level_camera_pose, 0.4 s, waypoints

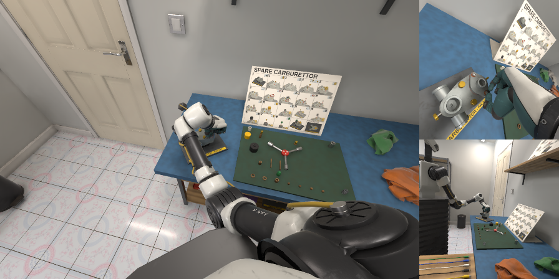R 18 593 534, 0 100 -1, 65 1 76, 0, tips 17 36 105, 19 56 107, 6 43 72, -10 40 64, -21 39 58. Base. Head -26 49. Camera 694, 0 76 65, 100 0 0
R505648384500600499565501576000t500500500i500500500m500500500r500500500l500500500 B500500500 E500500

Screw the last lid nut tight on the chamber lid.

R504648383499600500600501495000t501506498i501494497m500500496r500500496l500500497 E501500
